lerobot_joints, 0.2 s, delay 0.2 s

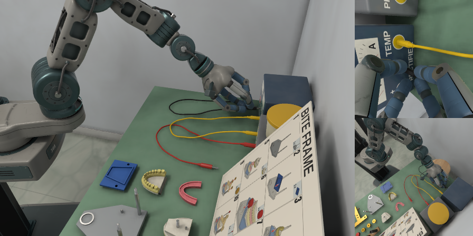R joints -7 -14 24 114 25 0 -110, 754 78 50, 72 -17 -67, -30 80 -53, 23, tips 0 -28 158, 14 0 160, 0 14 159, -18 0 158. Torso joints 523. Base. Camera 533 -683 607, 1 78 -62, 100 -3 -2
{"j1.pos": -7.4, "j2.pos": -14.2, "j3.pos": 24.3, "j4.pos": 113.5, "j5.pos": 25.1, "j6.pos": 0.2, "j7.pos": -110.1, "grip.pos": 14, "thumb_x.pos": 0.0, "thumb_y.pos": -28.1, "thumb_z.pos": 157.8, "index_x.pos": 13.8, "index_y.pos": 0.0, "index_z.pos": 159.7, "middle_x.pos": 0.0, "middle_y.pos": 13.7, "middle_z.pos": 159.4, "ring_x.pos": -17.7, "ring_y.pos": 0.0, "ring_z.pos": 158.0, "t1.pos": 523.4, "forward.pos": 0.0, "left.pos": 0.0, "turn_left.pos": 0.0}

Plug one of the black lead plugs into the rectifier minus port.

{"j1.pos": -6.9, "j2.pos": -14.0, "j3.pos": 24.8, "j4.pos": 111.9, "j5.pos": 24.7, "j6.pos": 0.9, "j7.pos": -111.1, "grip.pos": 5, "thumb_x.pos": 0.0, "thumb_y.pos": -28.2, "thumb_z.pos": 157.8, "index_x.pos": 2.8, "index_y.pos": 0.0, "index_z.pos": 154.9, "middle_x.pos": 0.0, "middle_y.pos": 2.2, "middle_z.pos": 154.0, "ring_x.pos": -17.6, "ring_y.pos": 0.0, "ring_z.pos": 158.0, "t1.pos": 523.4, "forward.pos": 0.3, "left.pos": 0.0, "turn_left.pos": 0.0}
